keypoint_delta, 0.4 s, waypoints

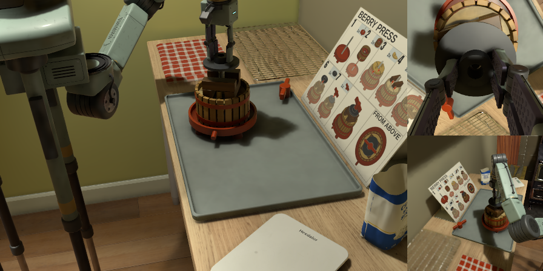R 25 534 1200, 1 100 0, -86 1 50, 39. Base. Camera 772, -2 56 83, 100 4 0

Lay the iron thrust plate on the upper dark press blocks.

R500527500492500505509500494 B500500500
